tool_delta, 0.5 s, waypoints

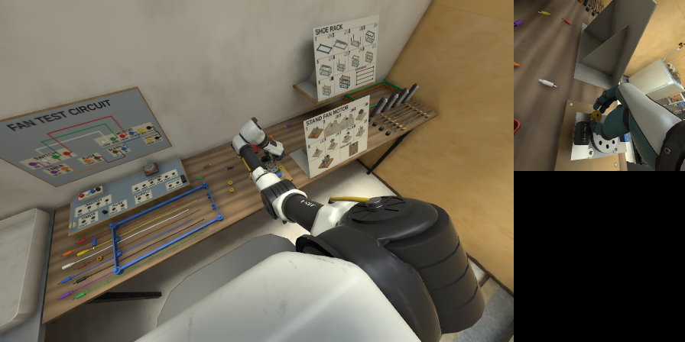R 82 660 543, 0 100 0, 99 0 11, 22, tips 15 28 124, 24 65 125, 6 66 125, -9 40 66, -21 39 59. Base. Head -29 55. Camera 1553, 0 82 57, 100 0 0

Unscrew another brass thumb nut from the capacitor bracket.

R500500501500500421478t505544478i496476490m499479490r500500496l500501497 B500500500
